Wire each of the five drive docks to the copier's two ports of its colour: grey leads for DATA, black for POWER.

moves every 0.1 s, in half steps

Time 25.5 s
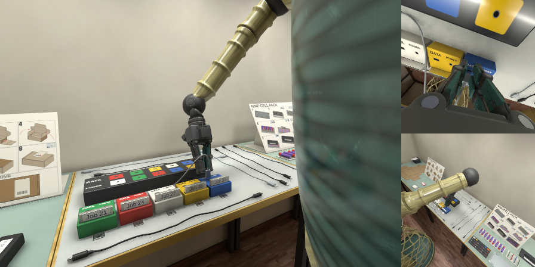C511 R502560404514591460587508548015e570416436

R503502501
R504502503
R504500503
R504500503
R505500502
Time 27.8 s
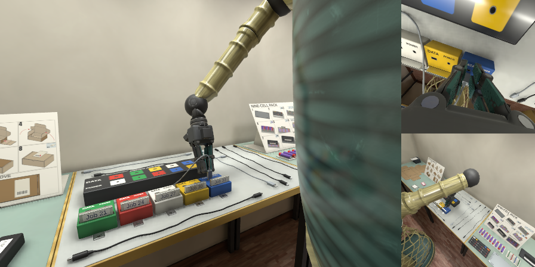C511 R503561404513590459587509548015e571416437

R496502497
R495502496
R495502496
R495502496
R495504496
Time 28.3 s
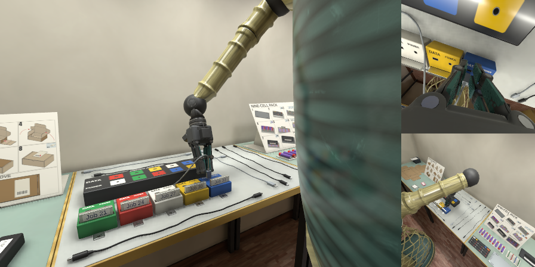C511 R502561404513590459587509548015e570416437

hold
R500506500
R503508501
R503512501
R499500498
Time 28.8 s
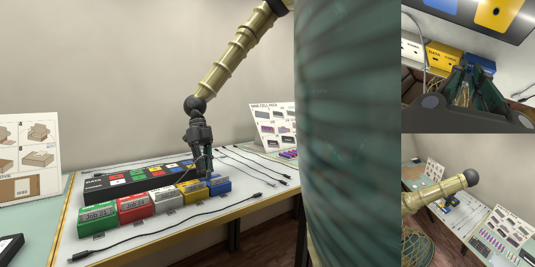C511 R502561404513590459587509548015e570417437

hold
hold
R502500499
hold
R500500500
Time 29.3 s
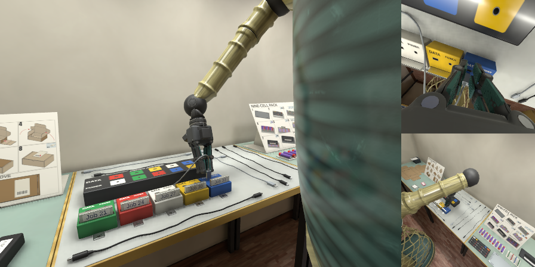C511 R502561404513590459587509548015e570416437

R500498500
R500496500
R500494500
R495496503
R493500504
